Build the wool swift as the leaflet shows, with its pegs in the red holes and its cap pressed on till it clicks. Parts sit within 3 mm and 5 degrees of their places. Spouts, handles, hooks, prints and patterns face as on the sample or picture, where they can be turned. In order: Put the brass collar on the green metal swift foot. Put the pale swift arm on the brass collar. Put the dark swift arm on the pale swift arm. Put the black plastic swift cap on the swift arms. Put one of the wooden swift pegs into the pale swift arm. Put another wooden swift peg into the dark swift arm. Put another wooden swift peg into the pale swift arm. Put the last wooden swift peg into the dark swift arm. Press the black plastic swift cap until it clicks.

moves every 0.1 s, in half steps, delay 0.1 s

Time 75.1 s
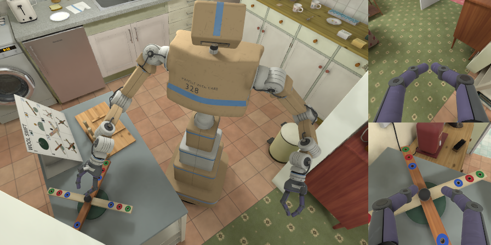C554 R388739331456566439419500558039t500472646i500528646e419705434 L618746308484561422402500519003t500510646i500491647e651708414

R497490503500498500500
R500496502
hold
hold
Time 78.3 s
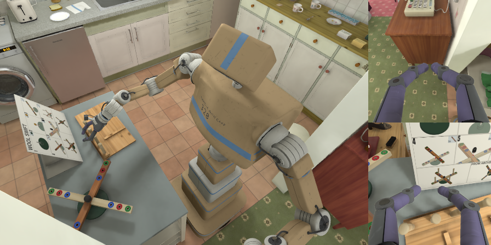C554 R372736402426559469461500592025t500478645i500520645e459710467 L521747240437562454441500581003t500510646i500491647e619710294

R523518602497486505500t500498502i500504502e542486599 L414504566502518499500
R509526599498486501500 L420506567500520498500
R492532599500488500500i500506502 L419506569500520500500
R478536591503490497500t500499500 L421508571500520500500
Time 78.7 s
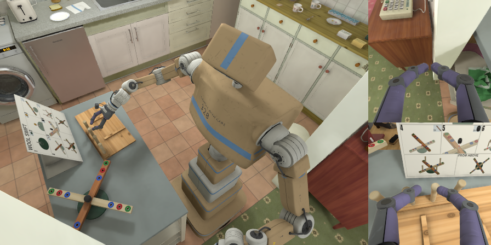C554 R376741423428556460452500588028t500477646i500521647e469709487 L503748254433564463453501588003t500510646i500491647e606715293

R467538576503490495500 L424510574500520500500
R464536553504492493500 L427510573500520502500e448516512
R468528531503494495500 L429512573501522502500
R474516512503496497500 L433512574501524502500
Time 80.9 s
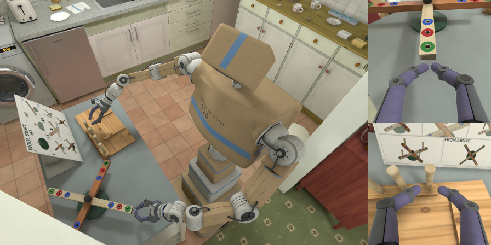C554 R366752438435562456445500583029t500477646i500522647e464703489 L447763314419556517520500598003t500510646i500491647e561720307

L502496499
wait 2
R493500494
R482506488501502502500
R477510484
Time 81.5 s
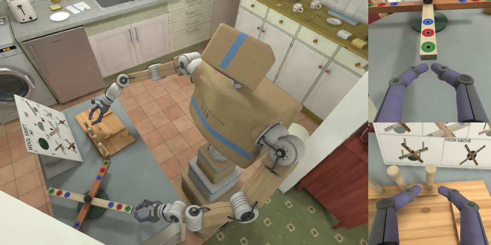C554 R365752437435562456445500583029t500477646i500522647e463703488 L447763314419556517520500598003t500510646i500491647e561720307

R479512485
R483510486
R486506488
R493502494
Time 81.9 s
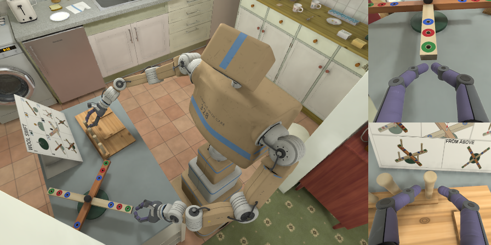C554 R361755434434561457445500584029t500477646i500522647e459704482 L447763314419556517520500598003t500510646i500491647e561720307

hold
hold
Rt500505500i500495500
hold
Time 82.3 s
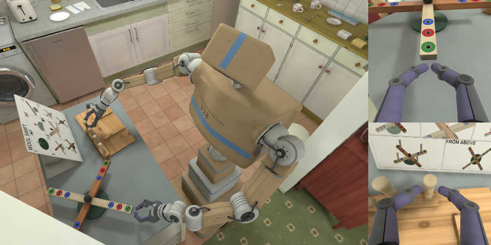C554 R359756433434561457445499584029t500477646i500522647e458704480 L447763314419556517520500598003t500510646i500491647e561720307

Rt500505500i500494500
Rt500505500i500494500
Rt500505500i500494500
Rt500505500i500494500
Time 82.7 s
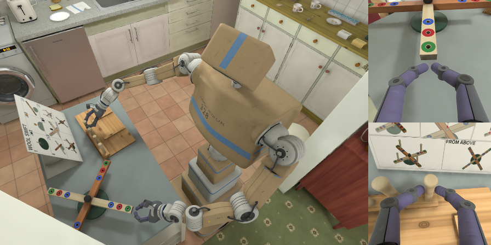C554 R359756433434561457446499584015t500484646i500516647e458704480 L447763314419556517520500598003t500510646i500491647e561720307

Rt500505498i500492497
Rt500516493i500476488
Rt500525486i500463477
Rt500528484i500461474
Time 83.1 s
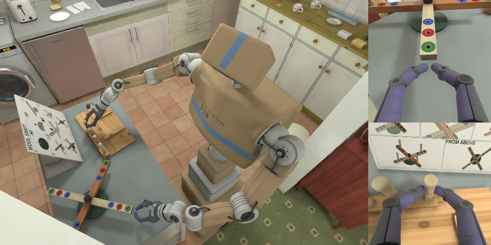C554 R359756433434561457446499584011t500486646i500513646e458704480 L447763314419556517520500598003t500510646i500491647e561720307

R504492499t500528484i500460474 L504500501t500495500i500505500
R504476499 L501512502
R504460499 L497526503500502500500t500497500i500503500
R504446493500496500500 L486526505t500492496i500512494
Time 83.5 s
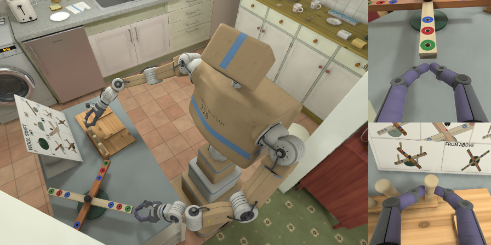C554 R359753433433561457446499584010t500487645i500513646e458703481 L447765314419556517520500598000t500507647i500493647e560720307

R502442482500492500500 L478520507t500495498i500507497
R501442463500488500500e474474490 L469512507
R504450439500486500500e469476476 L463502508
R508458417500482500500 L469492507t500497499i500505498
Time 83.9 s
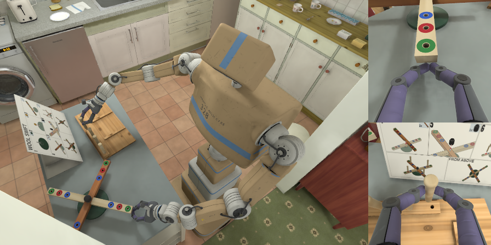C554 R359743429436561454441499581010t500487645i500513646e456699482 L442770316419556517521500598000t500506646i500494647e554718309

R511468402500480500500 L483488504t500497498
R518474393500478500500 L493490502
R524480393500478500500
R530486394500478500500 Lt500489494i500517491
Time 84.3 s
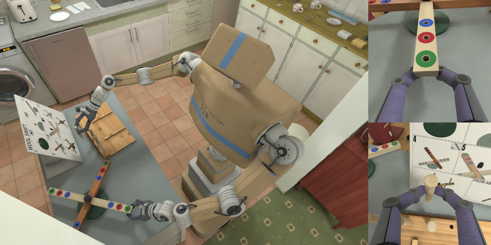C554 R361736407444562445429499571010t500487645i500513646e450697472 L436769317419556517521500598000t500507646i500494647e548714311

R533488397500480500500 Lt500486493i500521489
R540490396500480500500
R543492399498480500500
R546494402498480500500
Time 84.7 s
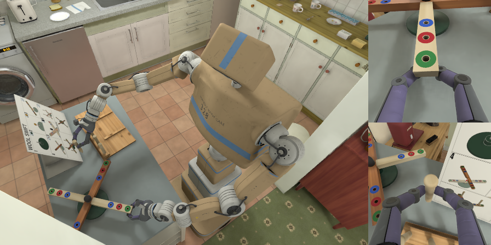C554 R368735384453562437419499559010t500487645i500513646e447697460 L436769317419556517521500598000t500506645i500495646e548715311

R550496403500480500500
R555496408500482500500
R559496407500482500500
R562496412500482500500e502494451
